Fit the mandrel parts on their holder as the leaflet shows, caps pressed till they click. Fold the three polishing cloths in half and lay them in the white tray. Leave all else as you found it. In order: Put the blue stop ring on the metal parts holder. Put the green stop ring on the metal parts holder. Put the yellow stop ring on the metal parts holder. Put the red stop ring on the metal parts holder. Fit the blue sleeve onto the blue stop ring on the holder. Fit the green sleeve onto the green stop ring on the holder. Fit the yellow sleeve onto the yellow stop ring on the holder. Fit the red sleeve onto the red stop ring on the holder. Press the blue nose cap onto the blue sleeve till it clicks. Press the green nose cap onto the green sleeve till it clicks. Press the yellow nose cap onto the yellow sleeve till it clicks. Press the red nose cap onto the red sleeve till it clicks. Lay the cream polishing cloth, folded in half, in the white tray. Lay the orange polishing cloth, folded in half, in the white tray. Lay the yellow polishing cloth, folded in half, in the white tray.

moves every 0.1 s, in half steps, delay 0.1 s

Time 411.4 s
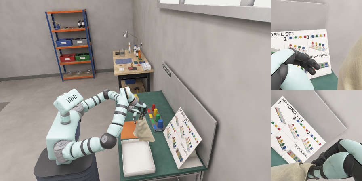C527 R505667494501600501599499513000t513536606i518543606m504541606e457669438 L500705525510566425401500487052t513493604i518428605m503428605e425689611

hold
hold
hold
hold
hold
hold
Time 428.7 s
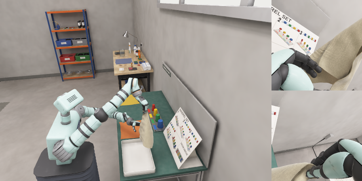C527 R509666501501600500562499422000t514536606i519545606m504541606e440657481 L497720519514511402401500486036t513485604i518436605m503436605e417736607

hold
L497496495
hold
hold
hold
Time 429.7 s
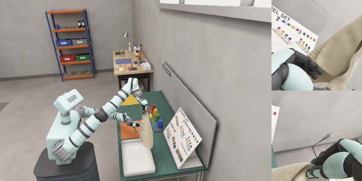C527 R509666501501600500562499422000t514536606i519545606m504541606e440657481 L498720516514511402401500486026t513480604i518442605m503441605e417738605

L501500477t500499500i500502500m500502500
L502500475t500498500i500503500m500501500
L502500475t500493499i500505499m500503500
L502498475t500499500i500501500m500501500
L502498475i500498500
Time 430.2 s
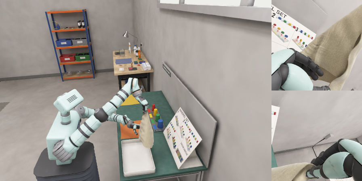C527 R509666501501600500562499422000t514536606i519545606m504541606e440657481 L499721510514511402401500486018t513476604i518446605m503443605e420740600

L501500477
L500500481
L501498485
L499498489
hold
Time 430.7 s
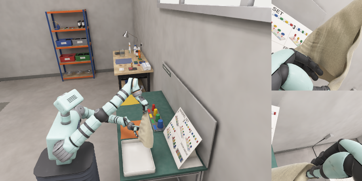C527 R509666501501600500562499422000t514536606i519545606m504541606e440657481 L500721506514511402401500486021t513477604i518443605m503443605e422742595

hold
hold
hold
hold
L498496499
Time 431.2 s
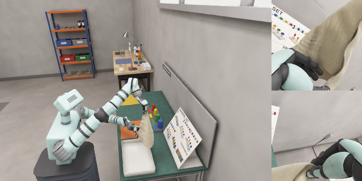C527 R509666501501600500562499422000t514536606i519545606m504541606e440657481 L499722505514511402401500486021t513477604i518443605m503443605e422743594

hold
hold
hold
hold
hold
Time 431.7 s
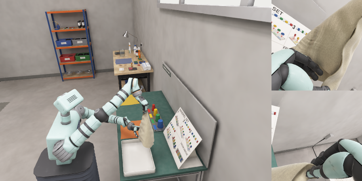C527 R509666501501600500562499422000t514536606i519545606m504541606e440657481 L500721506514511402401500486021t513477604i518443605m503443605e422742595

hold
hold
hold
hold
hold
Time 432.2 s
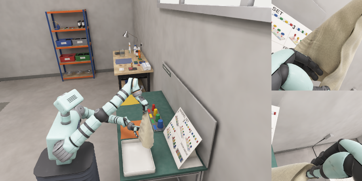C527 R509666501501600500562499422000t514536606i519545606m504541606e440657481 L500721506514511402401500486021t513477604i518443605m503443605e422742595

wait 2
Lt500497500i500504500m500504500
Lt500496500
Li500505500m500505500
Lt500497500i500505500m500505500
Lt500497500i500505500m500505500
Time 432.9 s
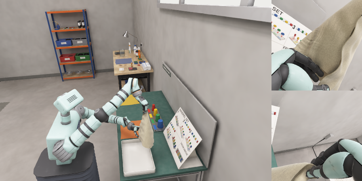C527 R509666501501600500562499422000t514536606i519545606m504541606e440657481 L500721506514511402401500486015t513474604i518447605m503447605e422742595

Li500505500m500505500
Lt500497500i500505500m500505500
Lt500497500i500505500m500505500
Lt500497500i500505500m500505500
Lt500497500i500506499m500505500
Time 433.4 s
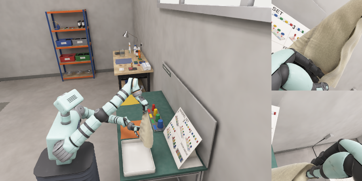C527 R509666501501600500562499422000t514536606i519545606m504541606e440657481 L500721506514511402401500486004t513471604i518454606m503454605e422742595

Lt500496501i500506499m500505500
Li500505498m500505500
Lt500494500
Li500503499m500502499
Lt501489497i499505498m500504498
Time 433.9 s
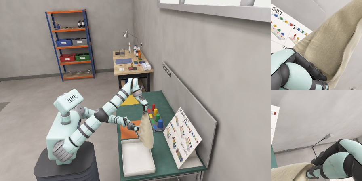C527 R509666501501600500562499422000t514536606i519545606m504541606e440657481 L500721506514511402401500486000t513470606i518459605m503460606e422742595

Lt501485495i499508497m501505497
Lt501484494i498509496
Lt501485495
hold
Lm500505498
